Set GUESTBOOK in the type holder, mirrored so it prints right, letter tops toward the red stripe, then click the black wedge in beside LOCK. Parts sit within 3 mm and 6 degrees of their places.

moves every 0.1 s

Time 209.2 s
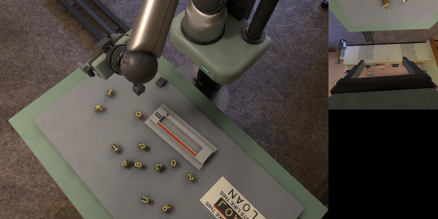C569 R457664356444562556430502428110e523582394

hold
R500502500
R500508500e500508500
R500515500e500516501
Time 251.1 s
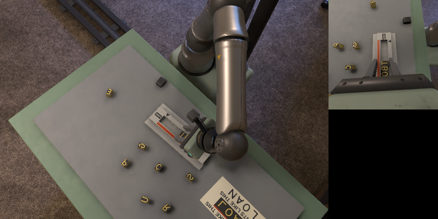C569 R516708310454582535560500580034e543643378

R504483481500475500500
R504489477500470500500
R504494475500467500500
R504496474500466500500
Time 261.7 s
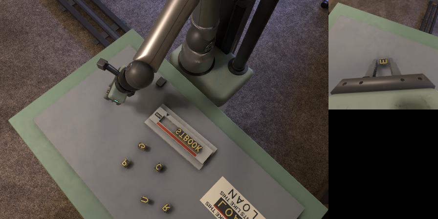C569 R456716350448584517532500595034e535636409

hold
R500500500
hold
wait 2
R501495500
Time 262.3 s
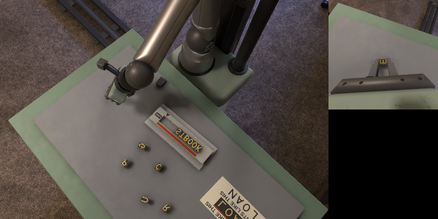C569 R456716350448584517532500595023e535636409

R501486499500499500500
R504478496500493500500
R510474491500483500500
R515477487500474500500
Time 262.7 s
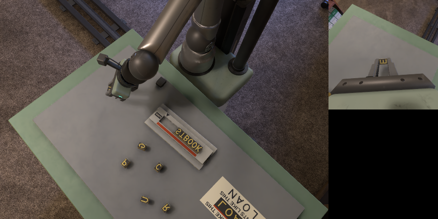C569 R458707348447584510519500598023e540636413

R519484484500468500500
R521491482500465500500
R522495482500465500500
R522497482500465500500
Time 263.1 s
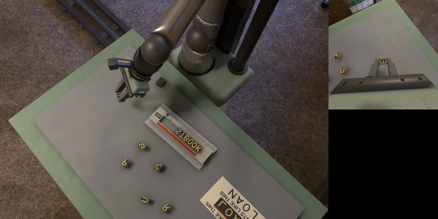C569 R469702339450584480462500593023e549637422

R523498483500464500500
R524499484500464500500
R524501484500464500500
R524500484500465500500
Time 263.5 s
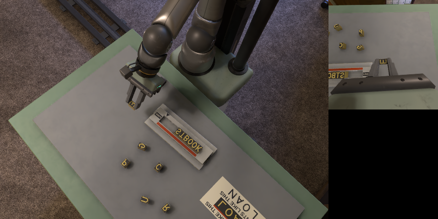C569 R479702332468584456420500559023e549638430

R525500485500464500500
R526500486501464500500
R526500486500464500500
R526500486500464500500
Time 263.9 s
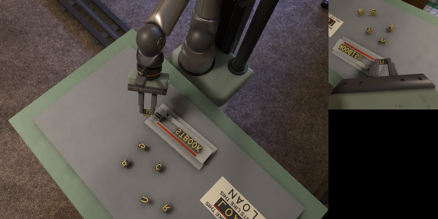C569 R491702325496584446400500509023e542637433

R526500487500465500500
R527501488500465500500
R526502489500464500500
R525504489500465500500
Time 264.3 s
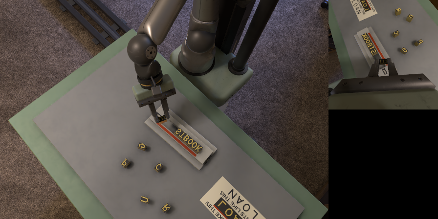C569 R502703320524584452410501456023e536636425

R523505491500468500500
R519507493499474500500
R514510495499481500500
R509509497500489500500
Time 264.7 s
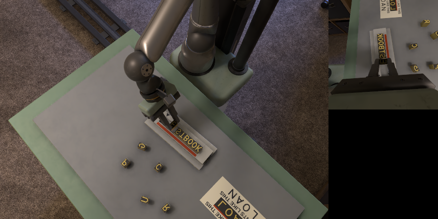C569 R510706317539584462430500429023e534636414

hold
R500501500500499500500
hold
hold
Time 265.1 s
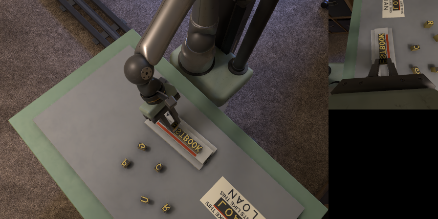C569 R510707317540584464433500426023e534636412

R500505501
R500511501
R500511500
R500509500
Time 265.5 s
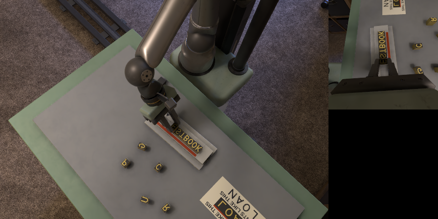C569 R510711317540584464433500426023e534636411

R500507500
R500507499
R501505499
R502502499
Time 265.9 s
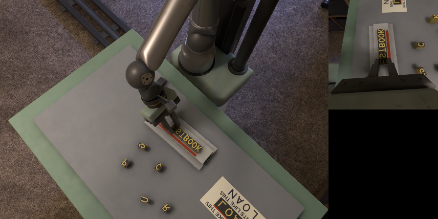C569 R511714317540584464433500426023e534636410

R501500499
hold
hold
R500500500500500500511
hold
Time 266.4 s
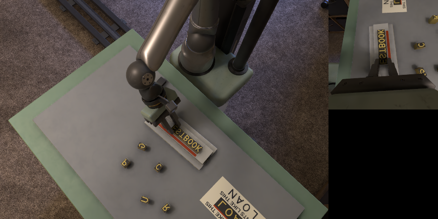C569 R511714316540584464433500426032e534636410

hold
hold
R500499500
R500493499
R499486497500502500500
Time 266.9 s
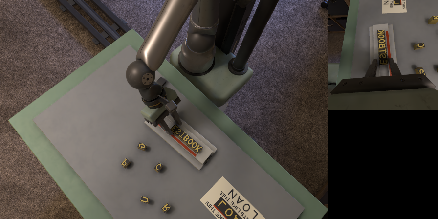C569 R511712316540584464433500426034e534636410

R495481488500508500500
R490480477499514500500
R486485466499520499500
R483491459498525499500
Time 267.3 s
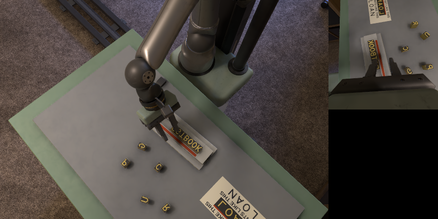C569 R508705309534584457422500437034e534636408

R481497456498527499500
R481499456498527499500
R481500456498528500500
R482500457498528500500e505506472
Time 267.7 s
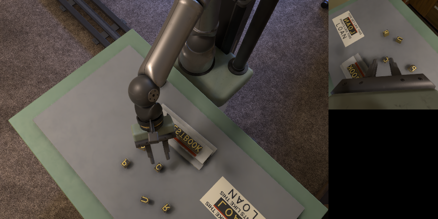C569 R499704290516582445404501474034e534637398

R482501456498527500500
R482504457498526501500
R483508461498524501500
R486512466498521501500
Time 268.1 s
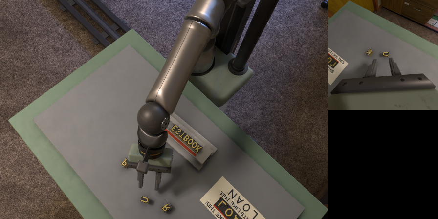C569 R491705269490581442402500518034e537642382

R490515477498514501500
R495515488499508501500
R497509496
hold
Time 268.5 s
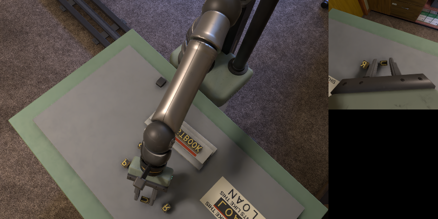C569 R488711262480580443405500532034e540645374

hold
hold
R501507500
R501512500
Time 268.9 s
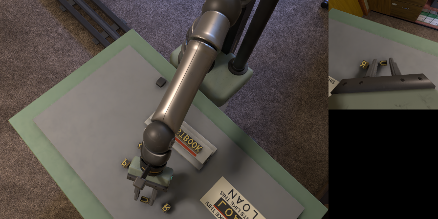C569 R488711262480580443405500532034e540645374

R500512500
R500508501
R500504500
R500501500
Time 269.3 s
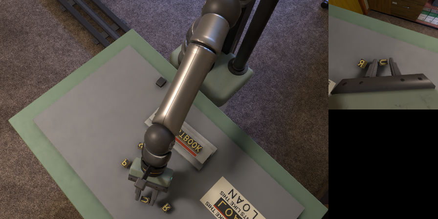C569 R488716262480580443405500532034e539646374

hold
hold
R500500500500500499466
hold
hold
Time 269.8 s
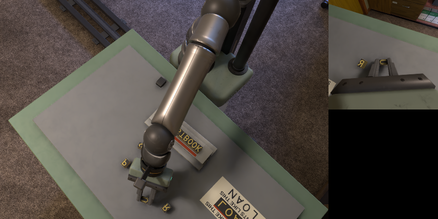C569 R488716262481580443405500532024e539646373

hold
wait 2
R500496500
R500487501
R502478506500497501500
